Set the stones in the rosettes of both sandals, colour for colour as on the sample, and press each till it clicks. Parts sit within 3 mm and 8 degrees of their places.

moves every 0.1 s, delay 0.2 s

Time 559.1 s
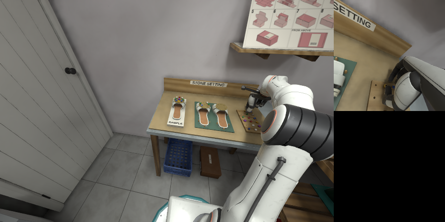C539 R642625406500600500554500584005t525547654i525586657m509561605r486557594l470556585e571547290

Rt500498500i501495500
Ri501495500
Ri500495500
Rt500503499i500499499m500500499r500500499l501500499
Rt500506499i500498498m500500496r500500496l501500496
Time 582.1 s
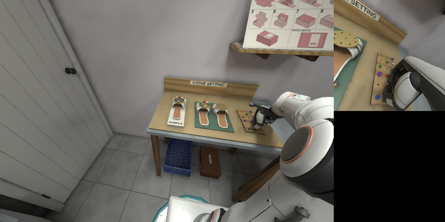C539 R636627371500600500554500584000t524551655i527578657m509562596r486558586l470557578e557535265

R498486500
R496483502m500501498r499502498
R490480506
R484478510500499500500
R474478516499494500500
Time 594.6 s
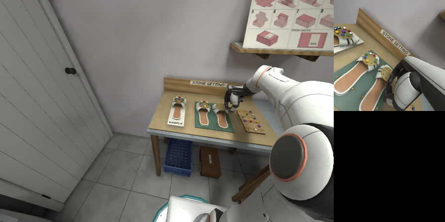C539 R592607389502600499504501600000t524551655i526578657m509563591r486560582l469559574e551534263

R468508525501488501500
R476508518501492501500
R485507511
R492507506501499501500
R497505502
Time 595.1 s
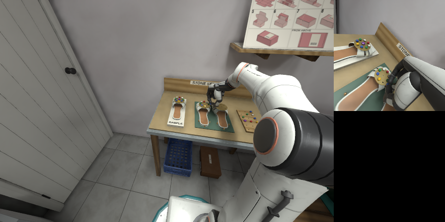C539 R575610403501600499480501598000t524551655i526578657m509563591r486560582l469559574e553536275

R499504500
R499501499501500501500
R500500499
hold
hold
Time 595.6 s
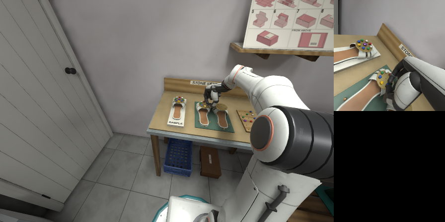C539 R571613406500600500478500597000t524551655i526578657m509563591r486560582l469559574e553537276

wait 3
R501498498
hold
R500499499
hold
hold
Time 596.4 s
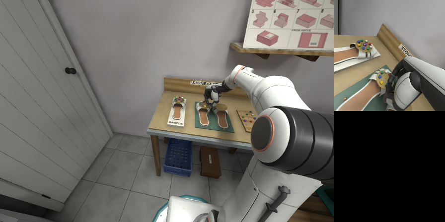C539 R571613406500600500478500597000t524551655i526578657m509563591r486560582l469559574e553537276

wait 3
R500501499
R499502499
R499502499
R499502499
R500502499
R500501499
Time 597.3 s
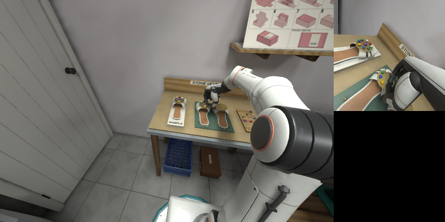C539 R571614406500600500478500597000t524551655i526578657m509563591r486560582l469559574e553537276

R500501498
hold
hold
hold
hold
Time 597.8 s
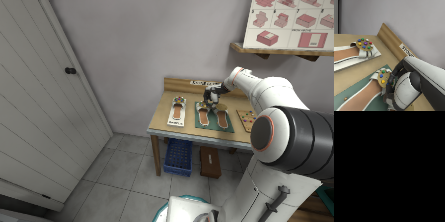C539 R571615406500600501478499597000t524551655i526578657m509563591r486560582l469559574e553537276

Rt501502499i500498499
R501499499t500499500i500499500
Ri500501500
R500498499t500498500i500502500
R500496499t500497500i500503500
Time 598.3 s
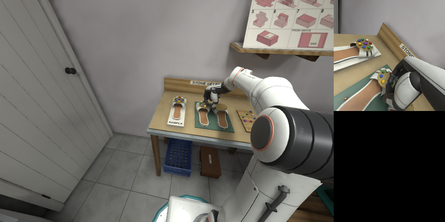C539 R571615406500600500478500597000t524551655i526577657m509563591r486560582l469559574e553537276

R500493499t500496500i499506500m500500502r500499502l500499502
R503491497t500494500i499509500m500499507r500500504l501498505
R507489496t500497500m500500509r500499506l500499505
R514489493500503500500m500500509r500499505l500501504
R521490490500507500500m500500503r500500505l500500504
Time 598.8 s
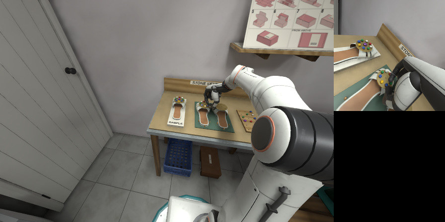C539 R571613405500600500478500597006t524546655i525584657m509562594r486559584l469558576e553537276

R530491486500511500500m500500503r500500503
R538492483500515500500m500500503r500500503
R543495480500518500500r500499502l501499501
R544498479499518500500m500500503r500499502l501499501
R546500479499518499500r500499502l501499501
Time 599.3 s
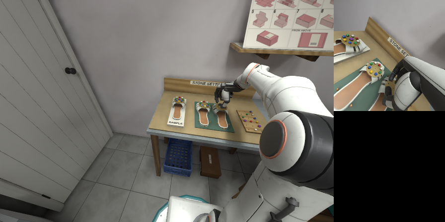C539 R587608399499600501497499600009t524545655i525588657m509562604r486559591l469557582e553535271

R546503479499518499500r500499502l500499501
R546506479500519499500l500499501
R545510479500519499500
R543515480499517498500
R540521482499516498500
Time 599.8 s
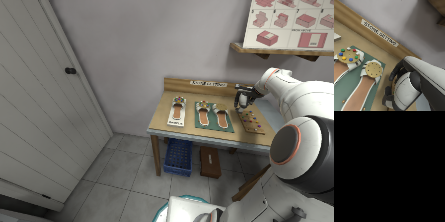C539 R612610388499600501532500595009t524545655i525588657m509562606r486557594l469555584e554534267

R530523487499513499500
R518522491499509499500
R509517495500505498500
R503512497
R501508499
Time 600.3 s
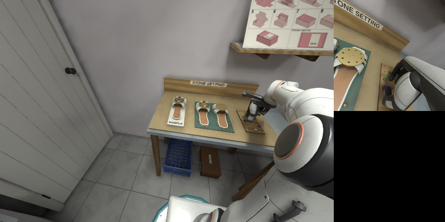C539 R629621381499600500553501585009t524545655i525588657m509562606r486557594l469555584e557535268

R500505500
hold
R500500499
hold
hold
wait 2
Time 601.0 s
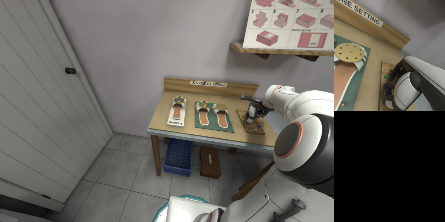C539 R630624381500600500554500584009t524545655i525588657m509562606r486557594l469555584e557535268

hold
hold
hold
R499499500
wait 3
R497506500t500505500i500494500
R496511501
R497509500
Rt500498500i501494500
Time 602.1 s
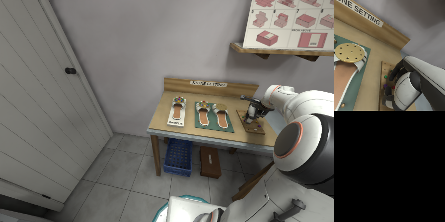C539 R629624381500600500554500584009t524545655i525588657m509562606r486557594l469555584e557535269

Ri501494500
Ri501494500
Ri500494499
Rt500503499i500498498m499500499r500500499
Rt501505498i501497497m500500495r500500496l501501497
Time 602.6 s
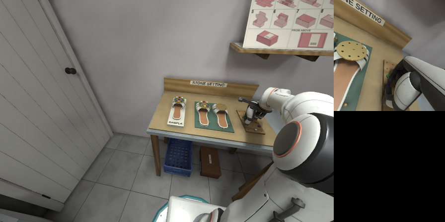C539 R628628381500600500554500584003t524546655i526578658m509562606r486557594l469555584e558535269

Rl501501496
Rt501506498i501496498m500500495r500500496
Rt500504499i500497499m500500495r500500496l501501496
R499499500r500500496
R499497500m500500497r499501497l500501497
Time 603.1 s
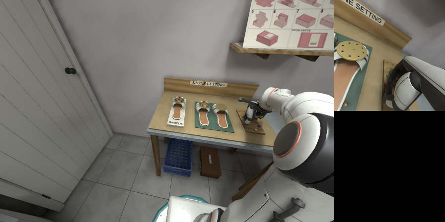C539 R628628381500600500554500584002t524547654i527578657m509562601r486557590l470556581e558535269

R500494500r499502498l500500499
R500492499
R500490499
R498486500
R496482502
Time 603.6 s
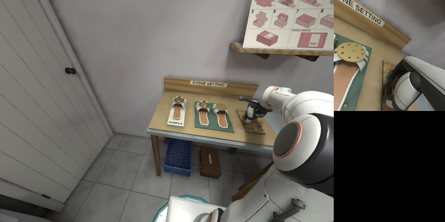C539 R628626381500600500554500584002t524547655i526578657m509562596r486558585l470557577e557535268

R490478504
R483476508
R472476513
R462479518
R457483521
